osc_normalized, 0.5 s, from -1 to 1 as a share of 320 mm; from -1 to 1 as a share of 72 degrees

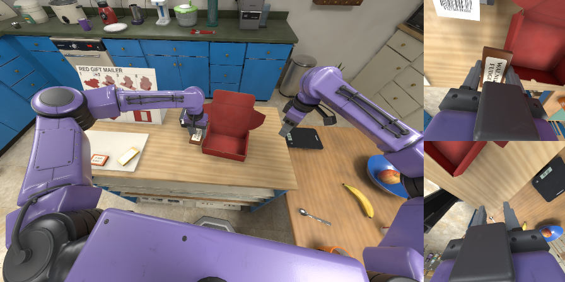R 517 -217 215, 0 0 -100, 83 -56 1, 40. L 509 149 114, 0 1 -100, -5 -100 -1, 54. Base. Head 10 56. Camera 120 13 654, 55 10 -83, 17 -98 0

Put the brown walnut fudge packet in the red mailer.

[0.000, 0.000, 0.000, 0.000, 0.000, 0.000, 0.15, 0.056, -0.430, -0.019, -0.001, -0.003, 0.000, -0.03, 0.000, 0.000, 0.000, 0.000, 0.000]
